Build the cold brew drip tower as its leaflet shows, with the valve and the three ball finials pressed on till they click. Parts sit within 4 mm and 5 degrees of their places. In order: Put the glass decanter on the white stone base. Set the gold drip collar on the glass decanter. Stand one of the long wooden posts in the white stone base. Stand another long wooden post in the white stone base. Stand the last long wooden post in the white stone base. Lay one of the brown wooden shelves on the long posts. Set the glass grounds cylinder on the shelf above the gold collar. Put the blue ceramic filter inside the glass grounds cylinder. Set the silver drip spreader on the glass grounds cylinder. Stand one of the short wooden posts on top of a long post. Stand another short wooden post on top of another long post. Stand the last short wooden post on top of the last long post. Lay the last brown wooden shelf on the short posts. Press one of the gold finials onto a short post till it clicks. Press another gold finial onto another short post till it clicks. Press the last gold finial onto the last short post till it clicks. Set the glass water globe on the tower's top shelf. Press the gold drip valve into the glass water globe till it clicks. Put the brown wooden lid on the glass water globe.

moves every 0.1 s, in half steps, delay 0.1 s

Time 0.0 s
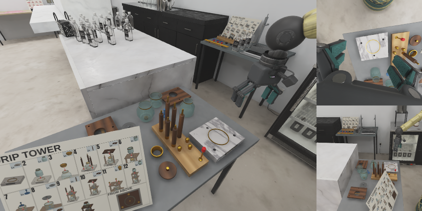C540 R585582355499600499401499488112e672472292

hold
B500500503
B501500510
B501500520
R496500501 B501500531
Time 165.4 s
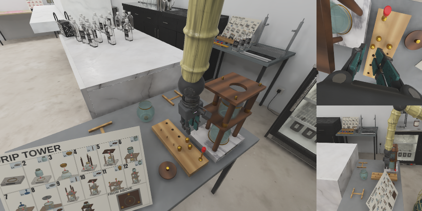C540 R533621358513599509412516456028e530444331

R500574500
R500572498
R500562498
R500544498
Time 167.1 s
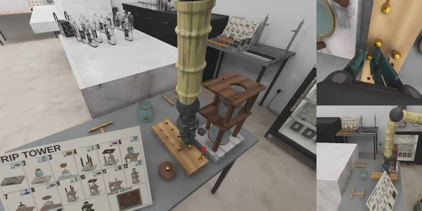C540 R533639358513599509410516459017e521465333

R501420498
R502404500
R502398500e550402494
R502396500e558402494
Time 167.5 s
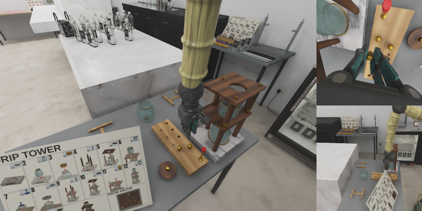C540 R534621358513599509410516459017e527449331

R500396502e561402487
R500396500e562408483
R500396498e565410478
R500396500
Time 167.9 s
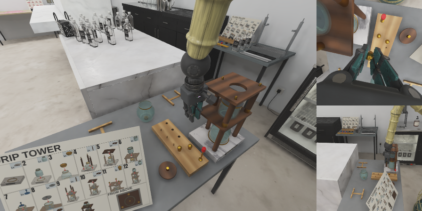C540 R534598358513599509410515458017e540427328

R502394501
R509394502500498498500
R515398503500496498500
R528402505500494498500
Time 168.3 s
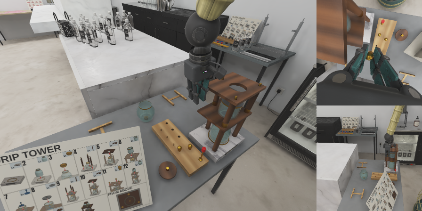C540 R535575358513599509411516457017e556408321

R545412508500494498500
R565432513500494500500
R584454515e587460501
R595470518500496498500
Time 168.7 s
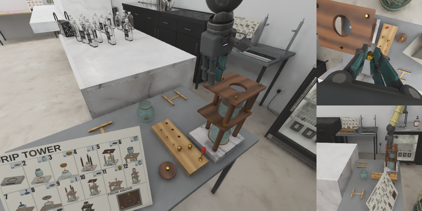C540 R546558360512599510413515453017e575394317

R599480519500494498500
R601486518500494498500
R603490516501494498500
R603496518501494498500
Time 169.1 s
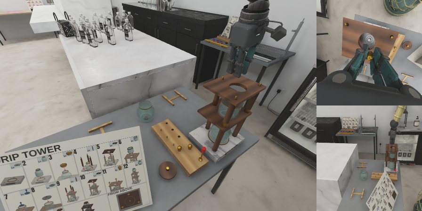C540 R568554364511599510415515449017e593389318

R601504518501494498500
R588516515
R569528512501498498500
R539530507
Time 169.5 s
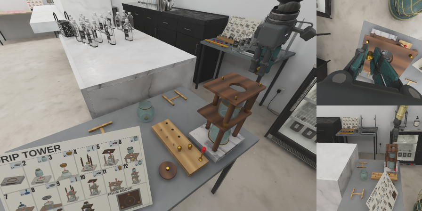C540 R589556367511599510417515446017e604387320

R515526504
R504514501
hold
hold
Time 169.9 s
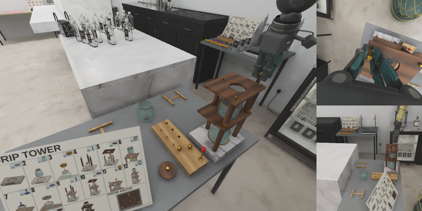C540 R592561368512599511417516446017e600390324

R501500498
R501502498
R501504496
R502506493
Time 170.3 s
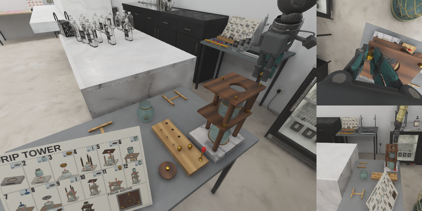C540 R593561367512599511417516446017e600390324

R506506490
R506504492
R504504493
R503508495
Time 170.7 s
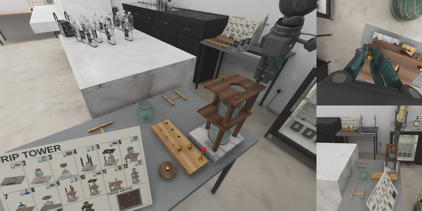C540 R594563366512599511417516446017e598391324

R501510498500498500500
R500510500
R500508500
R500508498
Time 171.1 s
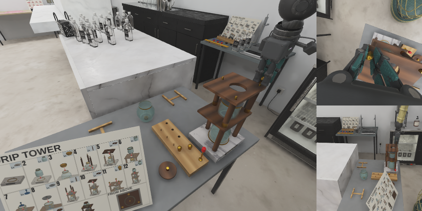C540 R594565366512599511418516445017e595392326

R500508498
R500508498
R500508500
hold
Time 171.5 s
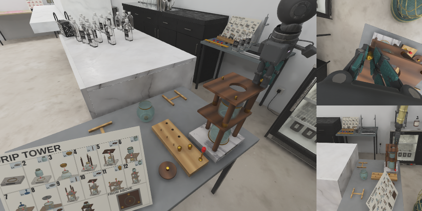C540 R594567365512599511418516446017e593393327

R500498498
hold
hold
R500500500
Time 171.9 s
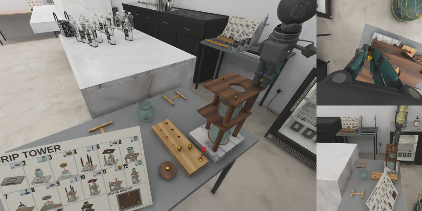C540 R594566365512599511418516446017e593393327

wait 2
R500502498
R500504498
R500508498
R500512500
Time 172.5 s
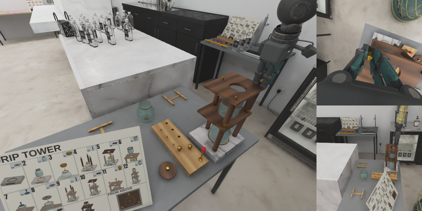C540 R594567365512599511418516446017e592393327

R500514500
R500516500
R500518498
R500500500
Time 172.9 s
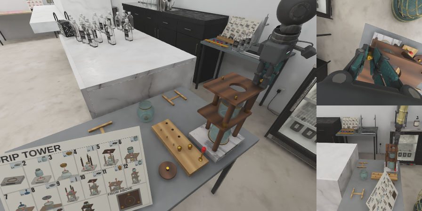C540 R594567365512599512418517446017e591394327

hold
hold
hold
hold
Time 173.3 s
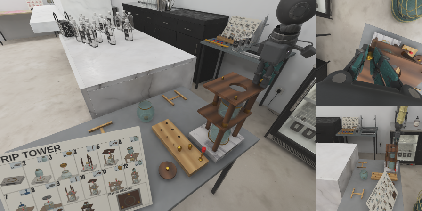C540 R594567366512599511418516445017e592394327

hold
R500498498
R500496498
hold
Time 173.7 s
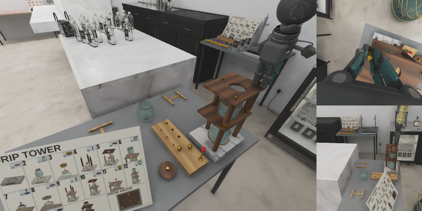C540 R594567366512599511418516446017e592394327

R500496498
hold
hold
R500500500
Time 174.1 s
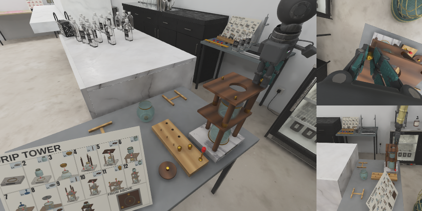C540 R594566365512599511418516446017e592393327

R500502500498500500513
hold
hold
hold
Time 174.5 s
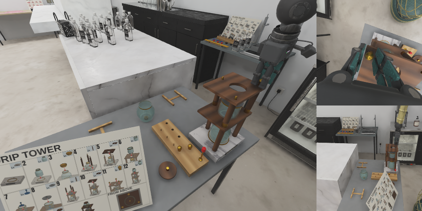C540 R594567366512599510418516445030e593394328

hold
hold
R500486498
R500472498
R499452496
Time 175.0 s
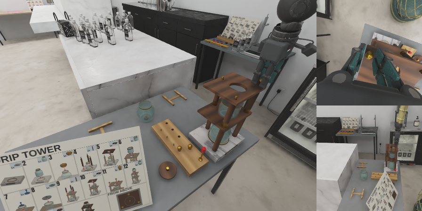C540 R594565366512599510418516445030e595393327

R490438494
R466444488
R438462480500502500500
R413482474
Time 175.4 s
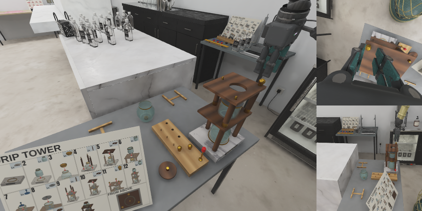C540 R589553364512599511418516445030e605386318

R402496468498500500500
R401506467e452508497
R406512467499500502500
R406520469497500503500
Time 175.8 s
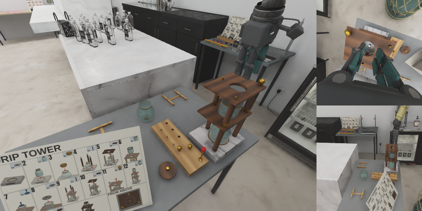C540 R568552357512599510417516446030e595386313

R402528470
R407536471
R416546475499500502500
R433564479497500505500
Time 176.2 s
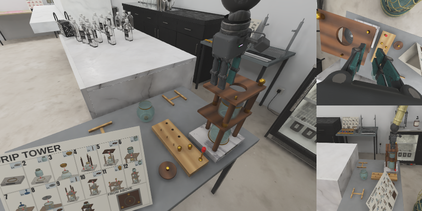C540 R548559351512599509417515446030e579391313

R449582486
R463594493
R474600494499500502500
R482602494499500502500
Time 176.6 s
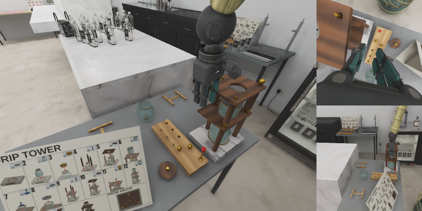C540 R537580348511599508417513446030e555407319

R490602494499498502500
R495604497499498502500
R496602499499500502500
R498590499
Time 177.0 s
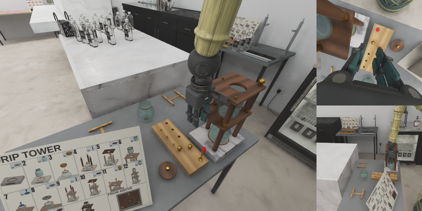C540 R535600348510599506417512445030e542422324

R500576498
R501554498
R502532500
R500514500
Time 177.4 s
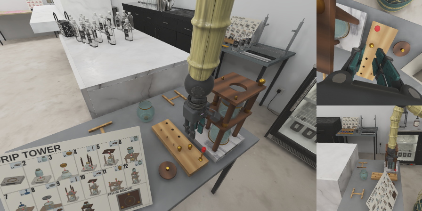C540 R535614348510599506417512446030e532437328

hold
hold
R502510500
R502524501
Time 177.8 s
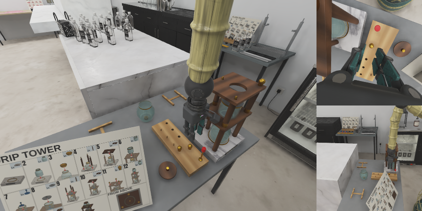C540 R535616348509599506417511446030e531439328

R500542502
R499558502
R500568500
R500570498
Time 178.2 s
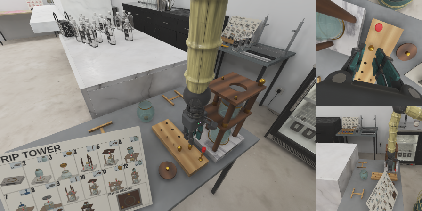C540 R535626348510599506417512446030e527448330

R501560498
R501548498
R500532500
R498520500
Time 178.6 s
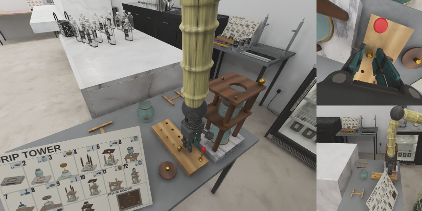C540 R535639348510599506417512446030e521461331

R501510498
hold
R500498500
R500498500498500500470
